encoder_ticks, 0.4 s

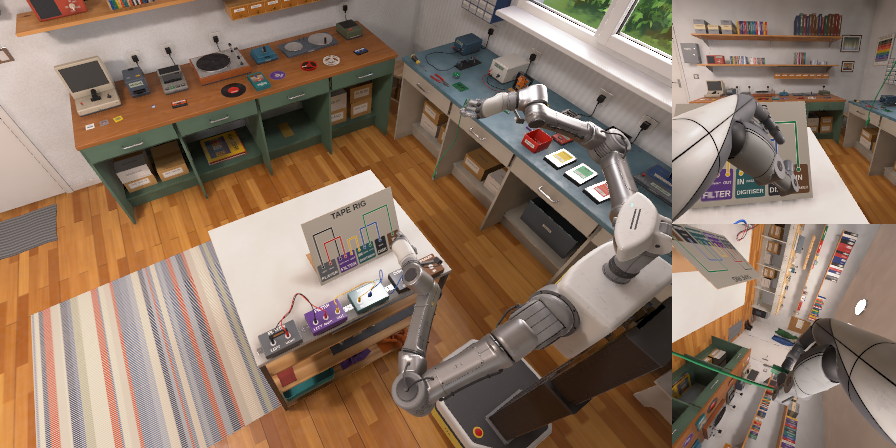R joints 79 61 -47 102 79 -40 -56, 786 -140 571, 93 12 -36, -12 99 2, 0, tips 19 45 121, 18 68 124, 7 49 68, -11 47 60. L joints 5 64 -23 136 15 -38 88, 562 251 252, 38 -60 -71, -92 -15 -37, 14, tips 16 -29 122, 17 -73 124, 7 -47 80, -11 -44 71. Torso joints 801. Base. Camera 20 886 1408, 53 -31 -79, -52 -85 -2
2951,2742,1516,3205,2945,1593,1410,0,19,45,121,18,68,124,7,49,68,-11,47,60,2106,2782,1791,3597,2223,1612,3050,14,16,-29,122,17,-73,124,7,-47,80,-11,-44,71,801,0,0,2048

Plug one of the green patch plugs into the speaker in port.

2951,2742,1516,3205,2945,1593,1410,0,20,50,119,19,62,122,7,49,68,-11,47,60,2106,2782,1791,3597,2223,1612,3050,14,16,-29,122,17,-72,124,7,-47,79,-11,-44,71,801,0,0,2048
